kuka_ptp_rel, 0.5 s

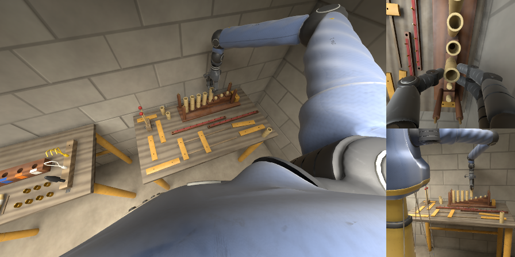R joints 92 43 -113 82 -68 3 125, 853 -390 215, 1 0 -100, 100 7 1, 25, tips 0 -24 176, 15 23 178, -15 23 178. Torso joints 905. Base. Head -16 58. Camera 125 -27 925, 50 -14 -85, -28 -96 0

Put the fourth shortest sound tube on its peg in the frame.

PTP_REL {A1 -0.63, A2 -0.08, A3 0.11, A4 -0.36, A5 0.55, A6 -0.03, A7 -0.23}
GRIP(10.0)
